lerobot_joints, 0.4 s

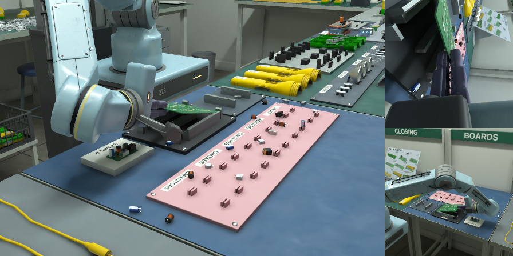R joints 68 67 21 74 -25 130 78, 399 -341 60, -1 96 -28, 1 28 96, 3. Torso joints 487. Base. Camera 839 -913 319, -50 78 -38, 84 54 0
{"j1.pos": 68.5, "j2.pos": 66.8, "j3.pos": 21.4, "j4.pos": 73.9, "j5.pos": -25.1, "j6.pos": 129.6, "j7.pos": 77.8, "grip.pos": 4, "t1.pos": 487.2, "forward.pos": 0.0, "left.pos": 0.0, "turn_left.pos": 0.0}

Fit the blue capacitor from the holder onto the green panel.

{"j1.pos": 68.3, "j2.pos": 66.6, "j3.pos": 21.1, "j4.pos": 74.0, "j5.pos": -24.7, "j6.pos": 128.9, "j7.pos": 78.0, "grip.pos": 22, "t1.pos": 487.2, "forward.pos": 0.0, "left.pos": 0.0, "turn_left.pos": 0.0}
